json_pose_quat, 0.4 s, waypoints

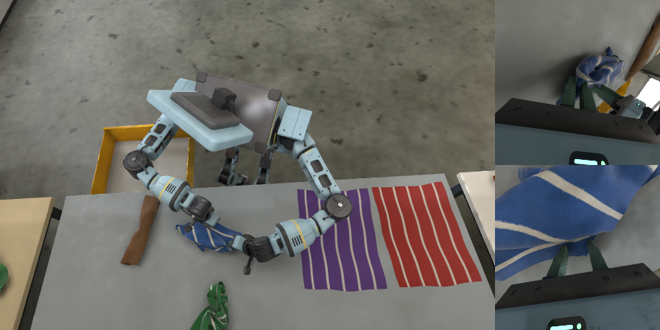R 489 3 816, 0 0 -100, -16 -99 0, 37. L 548 142 840, 0 -64 -77, 0 -77 64, 9. Base. Camera 707 327 2000, -41 -20 -89, -34 94 -5
{"right": {"position": [0.489, 0.003, 0.816], "rotation": [0.002, 0.997, -0.081, 0.001], "gripper": 0.037}, "left": {"position": [0.548, 0.142, 0.840], "rotation": [0.340, 0.940, -0.001, -0.001], "gripper": 0.009}, "base": [0.000, 0.000, 0.000]}

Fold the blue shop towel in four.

{"right": {"position": [0.489, 0.003, 0.813], "rotation": [0.002, 0.997, -0.081, 0.000], "gripper": 0.033}, "left": {"gripper": 0.005}}
